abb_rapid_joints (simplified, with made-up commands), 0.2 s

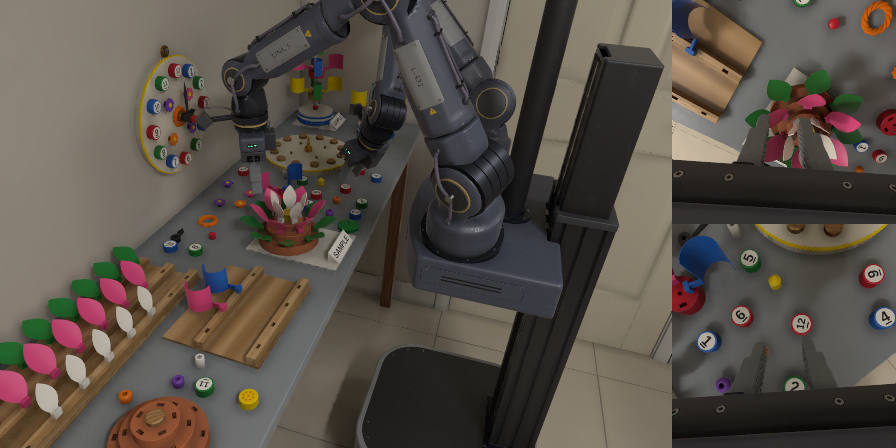R joints -7 45 28 134 -95 63 148, 365 -117 78, 42 -27 -87, -55 -84 -1, 36. L joints -25 33 -25 94 -7 59 34, 479 186 173, -4 -1 -100, 45 -89 -1, 29. Torso joints 526. Base. Camera 52 1056 680, 24 -81 -53, -95 -31 4
T_ROB_R: MoveAbsJ [-7.4,44.9,28.2,134.3,-95.2,62.6,147.9], v10, fine, tool0;
T_ROB_R: g_MoveTo 35.8;
T_ROB_L: MoveAbsJ [-24.8,33.3,-25.0,94.2,-6.6,58.7,34.0], v10, fine, tool0;
T_ROB_L: g_MoveTo 28.8;
Set_torso [526.3];
Set_base [0.0,0.0,0.0];

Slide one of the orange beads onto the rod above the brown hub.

T_ROB_R: MoveAbsJ [-13.0,53.3,26.4,129.5,-97.5,66.7,152.2], v300, fine, tool0;
T_ROB_L: MoveAbsJ [-18.6,30.3,-23.9,95.1,-9.1,59.5,20.6], v300, fine, tool0;
Set_base [-0.1,0.1,0.0];
